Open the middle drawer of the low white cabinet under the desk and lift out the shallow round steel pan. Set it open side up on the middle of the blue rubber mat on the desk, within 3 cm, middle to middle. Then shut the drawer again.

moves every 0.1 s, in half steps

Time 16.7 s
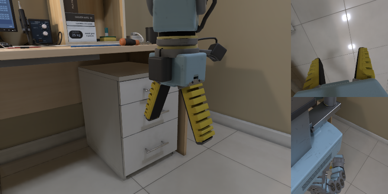C517 R511538327500600500562500422092e493460274

hold
hold
R500502500499498497500
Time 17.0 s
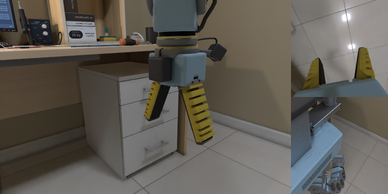C517 R511538327500600500562500422092e493460274

R501506503500496496500
R502510505501496494500
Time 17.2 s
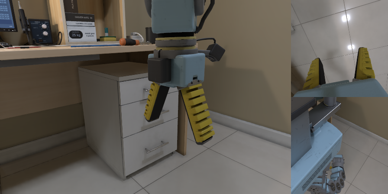C517 R511539327502600500563499423092e493460275

R505512507500494491500e485510508
R504512511499490488500e477514511
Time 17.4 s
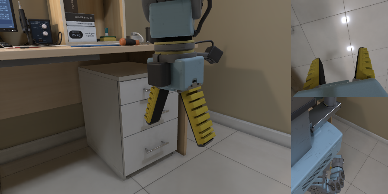C517 R512540328505600500565497424092e491461275

R502514514499486484500e475514510
R503516517500484482500e472516511
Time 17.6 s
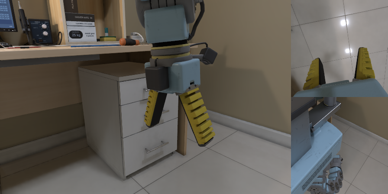C517 R512542329510599500569493428092e488462277

R502516519499482479500e468518511
R501516521500478478500e464518509
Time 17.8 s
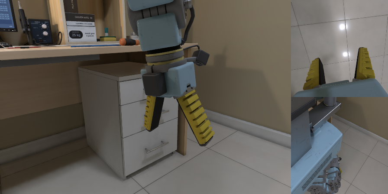C517 R513544331518598500572487432092e485464278

R496516522499474475500e459520506
R494512526500472473500e456520507
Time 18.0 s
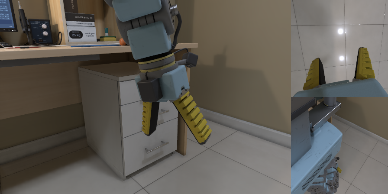C517 R513546334526596502577480440092e481466280

R488510530501470471500e453522505
R482506531499466470500e449522504
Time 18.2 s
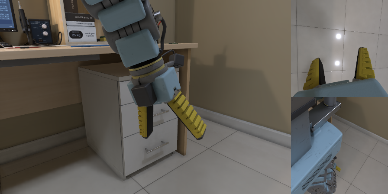C517 R511547337536593505581472449092e476469280

R476502535499462470500e446522500
R469498540500460469500e445522497
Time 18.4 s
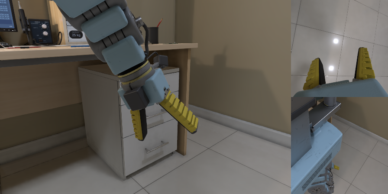C517 R509547341544589510584463461092e470471281

R460496540500458469500e445520495
R449494544500456469500e444518492
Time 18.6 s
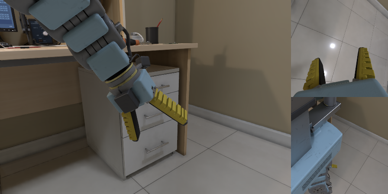C517 R505547345552583517584452475092e464473280

R439490546501454471500e444518488
R431486544501452471500e446516482
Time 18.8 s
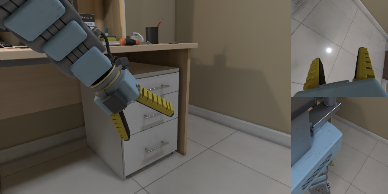C517 R498546350557577527582443489092e458475279

R421486541501450471500e447514480
R414486538500450473500e451514478
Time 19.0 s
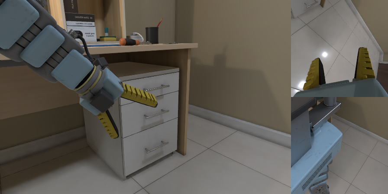C517 R490544355560571538575434504092e452476277

R408488532499452475500e454512475
R404488526499452475500e457510474
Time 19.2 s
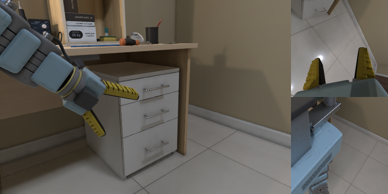C517 R480543358558565548567428518092e447478275

R403488521501454476500e461508471
R403490516502456479500e465506471
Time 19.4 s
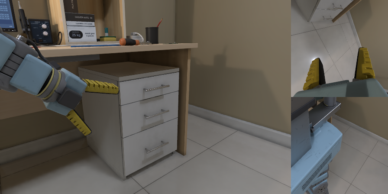C517 R469541361555560558555422528092e442479272

R403492510500458482500e470504471
R408492505501460485500e473504473
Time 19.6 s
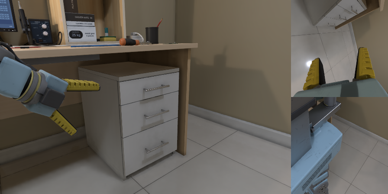C517 R458541362549556566544418537092e439479269

R414492502501464485500e477502475
R424492500502470487500e482502478
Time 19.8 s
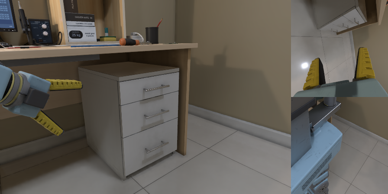C517 R448540362543553573533416542092e436479266

R434494498503474490500e487502482
R446496496502478492500e490500484
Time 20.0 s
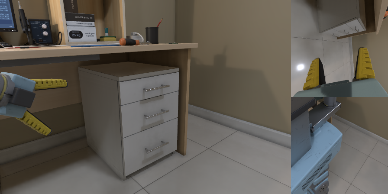C517 R440539362538551577526414544092e434479264

R460498496501484494500e493500487
R472498497500488496500e496500491
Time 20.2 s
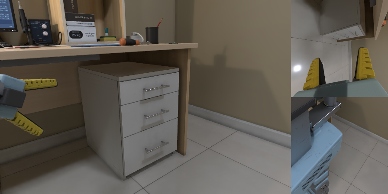C517 R435539361534550580521413546092e433479263

R485498499
hold
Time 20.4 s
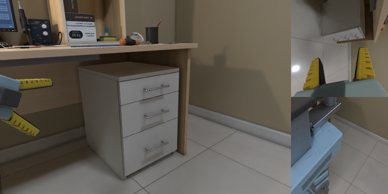C517 R434539361532550580518413546092e432479263

hold
hold
hold
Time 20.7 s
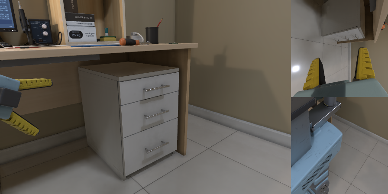C517 R434539361532550580518413546092e432479263

B501500501
B504500502
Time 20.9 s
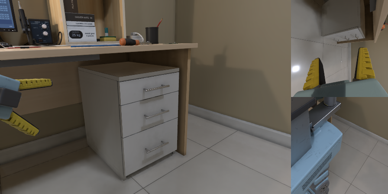C517 R433539361532550581518413546092e432479263

B508500505
R502500501 B512500507
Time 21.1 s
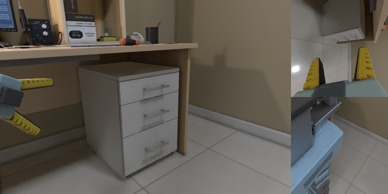C517 R434539363531550581518413546092e433479264

B516500509
B520500512
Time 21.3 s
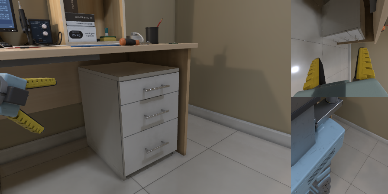C517 R435539365530550581517413547092e436479266

B523499514
B527499516
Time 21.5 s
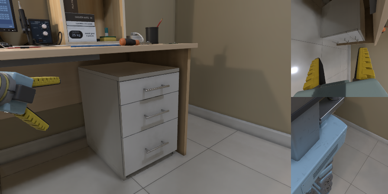C517 R437539368528550582516413547092e439479269

B531499518
B534498520
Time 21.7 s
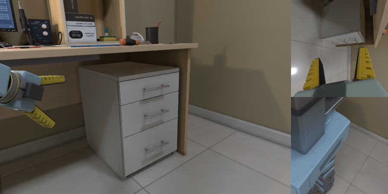C517 R438539373526550583515413547092e444479273

B537497522
B541496524
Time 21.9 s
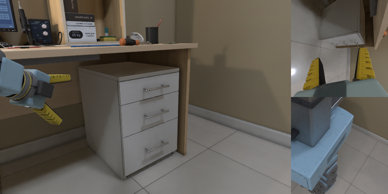C517 R441539378523550584513413548092e449479279

B545495525
B548494527
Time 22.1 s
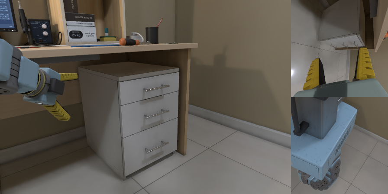C517 R444539384520550584511413549092e456479285

B551493529
B554491531
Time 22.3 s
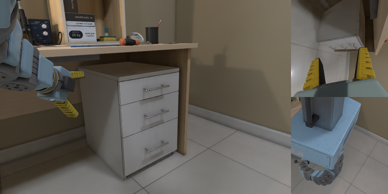C517 R447539391516550585509413549092e463479292

B556489532
B559487533
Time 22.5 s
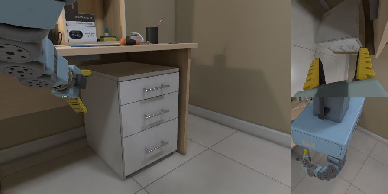C517 R451539398512550586507413549092e472479300

B561485534
B563483535
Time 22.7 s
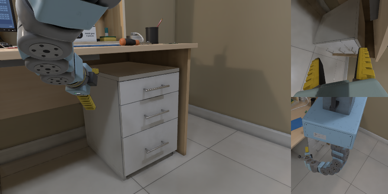C517 R456539405507550586504413550092e481479308

B565480536
B566478537
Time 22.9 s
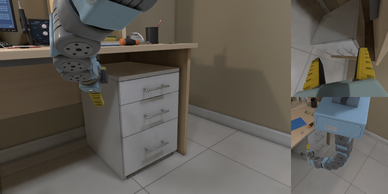C517 R461539413502550587501413550092e492479317

B567476538
B567474539
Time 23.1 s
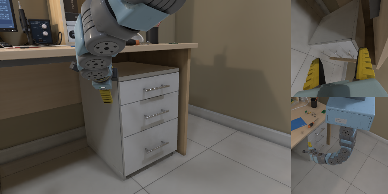C517 R466539420497550587498413550092e502479327

B567471539
B567468539
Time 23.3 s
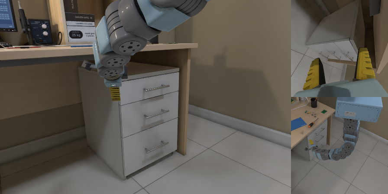C517 R472539427492550586495413550092e513479337

B567467539
B566465539
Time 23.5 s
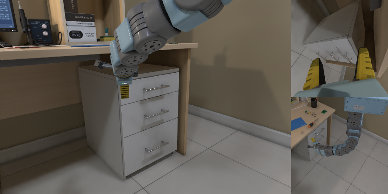C517 R478539435487550586492413549092e525479347

B564462539
B562461539
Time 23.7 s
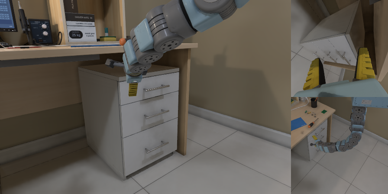C517 R485539441482550585489413549092e536479357

B561460538
B558459538
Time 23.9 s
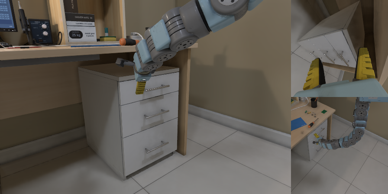C517 R491539447477550583487413548092e547479366

B556458538
B554457537
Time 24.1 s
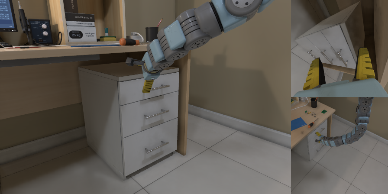C517 R497539452472550582484413547092e558479375

B551457535
B548457534
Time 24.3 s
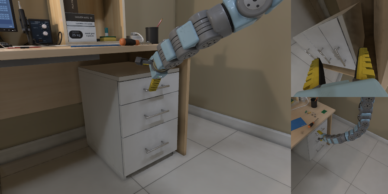C517 R504539458467550580481413546092e568479384

B544458534
B541458533
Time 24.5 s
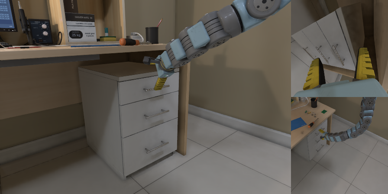C517 R509539461463550579479413545092e578479391

B538459531
B536461529
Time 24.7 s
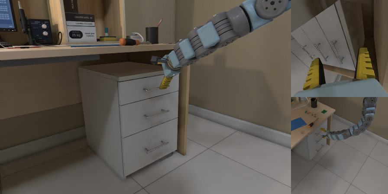C517 R515539465460550577477413544092e587479398

B533463528
B529464526
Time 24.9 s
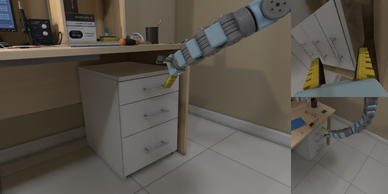C517 R519539468456550575475413543092e594479405

B526466524
B524469523
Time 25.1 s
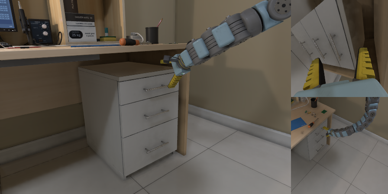C517 R524539470454550573473413542092e601479410

B521471521
B518473519
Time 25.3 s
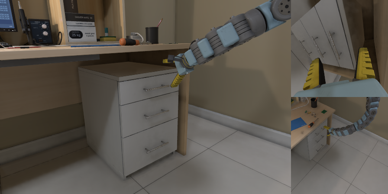C517 R527539472451550572472413541092e607479414

B516477517
B514480515
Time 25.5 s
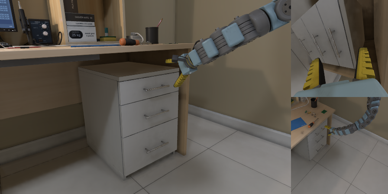C517 R530539473450550571471413540092e611479418

B511482512
B509485510
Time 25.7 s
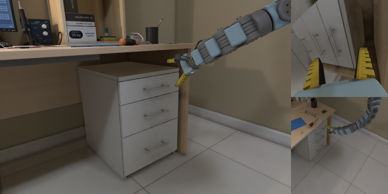C517 R532539474448550570470413540092e615479421

B507489508
B505492506
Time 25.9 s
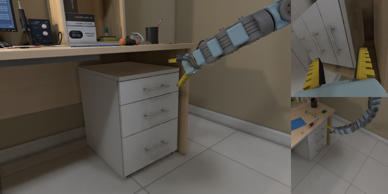C517 R533539474447550569470413540092e617479422

B503495503
hold
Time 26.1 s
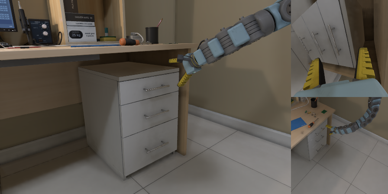C517 R534539475447550569470413540092e618479423

hold
hold
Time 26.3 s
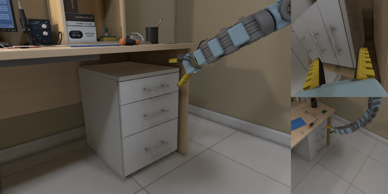C517 R534539474447550569470413540092e618479423

hold
hold
R500502500
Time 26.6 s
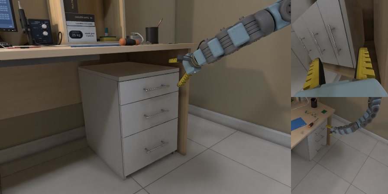C517 R534539475447550569470413540092e618479423

R500512500e500512500
R500522500e500524500
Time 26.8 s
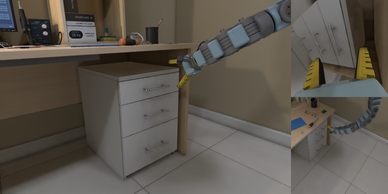C517 R534541475447550569470413540092e618480423

R501532498e501534498
R500542500e500540500
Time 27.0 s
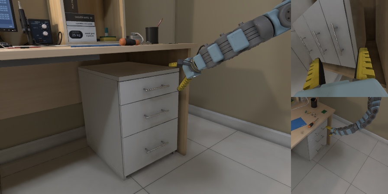C517 R534545474447550569470413540092e618484423

R500550500e496544503
R500550500e496542503
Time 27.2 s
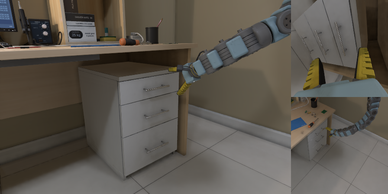C517 R534550475447550569470413539092e618489423

R500546500e499540502
R500542500e500540500
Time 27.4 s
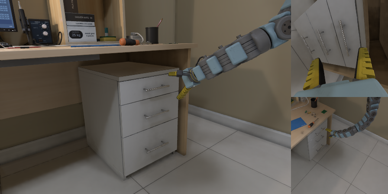C517 R534555475447550569470413539092e617493424

R502538501e503540499
R503538499e503540499
